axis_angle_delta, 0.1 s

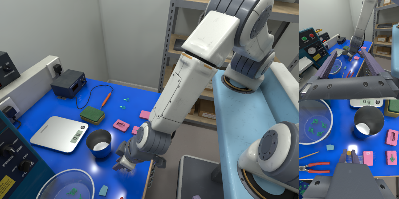R 655 170 816, 44 -4 -90, -10 -99 0, 14. L 494 327 1081, 57 -79 -23, -82 -55 -13, 80. Camera 533 380 1344, 12 -72 -69, -97 -23 7

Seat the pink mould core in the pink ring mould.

right position: 0.1 -0.3 2.4; rotation: -0.07 -0.08 0.99 6.6; gripper: 1.2
left position: 0.0 0.0 0.0
